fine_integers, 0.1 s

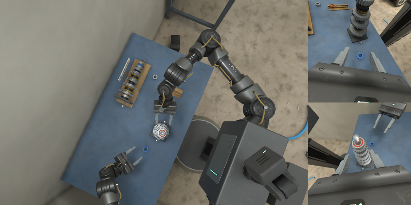R 425 -39 262, -26 72 -64, 94 34 0, 58. L 487 187 147, -40 -65 -64, -85 52 0, 61. Camera 467 -16 1231, 5 -10 -99, -91 -41 0
42542,-3906,26232,-13472,-19208,-6312,5812,48709,18693,14725,11397,-20308,5318,6107

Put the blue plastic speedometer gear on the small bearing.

44027,-7980,26958,-13483,-19226,-6262,5812,46831,17611,10208,11321,-20371,5172,5814
